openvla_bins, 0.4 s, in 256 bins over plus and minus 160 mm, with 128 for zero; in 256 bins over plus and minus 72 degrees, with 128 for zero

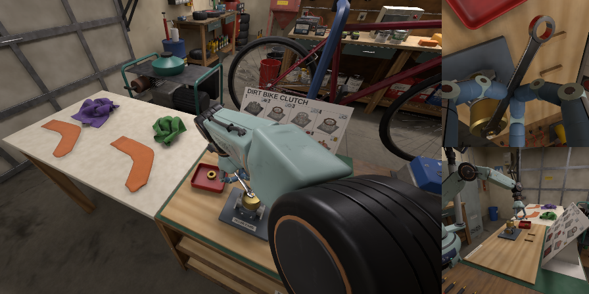R 71 103 610, 35 64 68, 88 -48 0, 6, tips 0 -19 131, 8 3 132, -3 4 132. Base. Camera 615, 0 -72 -69

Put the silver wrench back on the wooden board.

119 127 128 128 120 121 0 128 126 129 130 130 131 125 129 131 128 128 128
